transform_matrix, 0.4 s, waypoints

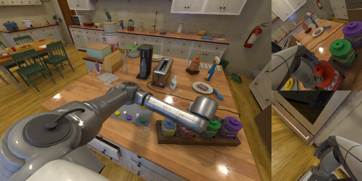R -20 -319 472, 0 1 -100, -93 -37 0, 30, tips 15 28 134, 25 74 135, 6 74 135, -11 74 131. L 598 -10 1089, 0 0 -100, -99 -17 0, 30, tips 15 -27 134, 26 -74 135, 7 -72 135, -12 -47 60. Base. Head 35 40. Camera 123 48 1601, 63 44 -64, 57 -82 0
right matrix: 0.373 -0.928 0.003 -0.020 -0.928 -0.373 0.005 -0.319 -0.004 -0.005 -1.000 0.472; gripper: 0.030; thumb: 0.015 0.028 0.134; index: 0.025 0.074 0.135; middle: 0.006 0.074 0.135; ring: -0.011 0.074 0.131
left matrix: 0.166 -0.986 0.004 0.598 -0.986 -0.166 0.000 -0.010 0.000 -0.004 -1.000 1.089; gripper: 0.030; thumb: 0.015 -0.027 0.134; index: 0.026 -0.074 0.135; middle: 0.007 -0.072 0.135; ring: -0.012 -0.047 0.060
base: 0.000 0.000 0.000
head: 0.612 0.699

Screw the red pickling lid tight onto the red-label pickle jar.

right matrix: 0.373 -0.928 0.004 -0.020 -0.928 -0.373 0.005 -0.318 -0.003 -0.005 -1.000 0.472
left matrix: -0.457 -0.889 -0.003 0.598 -0.889 0.457 0.001 -0.011 0.000 0.003 -1.000 1.088; gripper: 0.015; thumb: 0.015 -0.066 0.118; index: 0.022 -0.050 0.127; middle: 0.007 -0.056 0.128; ring: -0.011 -0.046 0.060
